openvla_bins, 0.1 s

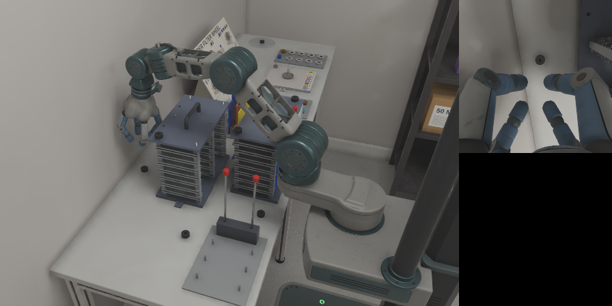R -285 -54 1353, -16 75 64, 34 65 -68, 38, tips 0 -28 158, 29 0 157, 0 28 158, -28 0 158. Base. Camera 951, 1 -79 -62

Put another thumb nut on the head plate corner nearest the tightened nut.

128 138 140 129 126 122 60 128 128 128 128 128 128 128 128 128 128 128 128 128 128 128
